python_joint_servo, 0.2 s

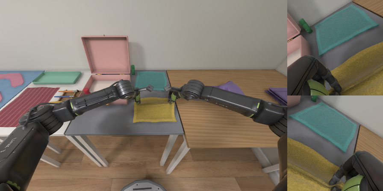R joints 71 52 -80 107 -132 62 -112, 536 -186 61, 1 16 -99, 100 -4 0, 0, tips 9 42 122, 18 53 124, 6 45 63, -10 43 56, -22 41 51. L joints 69 22 -77 95 40 -74 74, 543 -1 60, -2 -17 -98, -100 4 1, 0, tips 11 -40 123, 18 -49 123, 6 -45 63, -10 -43 56, -22 -42 51. Torso joints 354. Base. Head -3 44. Camera 105 -6 546, 71 -4 -70, -5 -100 0
right.servo_j([1.240, 0.900, -1.404, 1.868, -2.307, 1.088, -1.958])
right.gripper.move(0.000)
right.move_thumb(0.009, 0.042, 0.122)
right.move_index(0.018, 0.053, 0.124)
right.move_middle(0.006, 0.045, 0.063)
right.move_ring(-0.010, 0.043, 0.056)
right.move_little(-0.022, 0.041, 0.051)
left.servo_j([1.207, 0.386, -1.350, 1.663, 0.701, -1.299, 1.289])
left.gripper.move(0.000)
left.move_thumb(0.011, -0.040, 0.123)
left.move_index(0.018, -0.049, 0.123)
left.move_middle(0.006, -0.045, 0.063)
left.move_ring(-0.010, -0.043, 0.056)
left.move_little(-0.022, -0.042, 0.051)
torso.move(0.354)
base.move(0.000, 0.000, 0.000)
head.move(-0.055, 0.773)

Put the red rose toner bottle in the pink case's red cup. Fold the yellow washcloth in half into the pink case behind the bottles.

right.servo_j([1.287, 0.911, -1.380, 1.888, -2.250, 1.136, -1.981])
right.move_thumb(0.018, 0.064, 0.113)
right.move_index(0.022, 0.029, 0.112)
right.move_little(-0.021, 0.041, 0.051)
left.servo_j([1.238, 0.388, -1.325, 1.677, 0.736, -1.335, 1.274])
left.move_thumb(0.018, -0.064, 0.112)
left.move_index(0.021, -0.030, 0.113)
head.move(-0.054, 0.773)
